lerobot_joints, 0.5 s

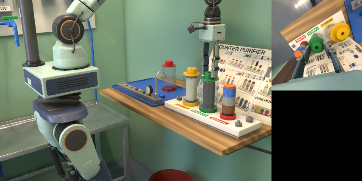R joints 11 41 -34 87 25 60 143, 486 -307 203, -1 0 -100, 25 97 0, 51. Torso joints 428. Base. Camera -385 -1095 479, 52 80 -29, 83 -56 -3
{"j1.pos": 10.8, "j2.pos": 41.3, "j3.pos": -34.3, "j4.pos": 87.2, "j5.pos": 25.0, "j6.pos": 59.8, "j7.pos": 143.3, "grip.pos": 37, "t1.pos": 428.2, "forward.pos": 0.0, "left.pos": 0.0, "turn_left.pos": 0.0}

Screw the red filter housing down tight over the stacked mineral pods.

{"j1.pos": 9.7, "j2.pos": 38.7, "j3.pos": -34.8, "j4.pos": 86.2, "j5.pos": 23.1, "j6.pos": 62.8, "j7.pos": 142.2, "grip.pos": 37, "t1.pos": 428.3, "forward.pos": 0.0, "left.pos": 0.0, "turn_left.pos": 0.0}
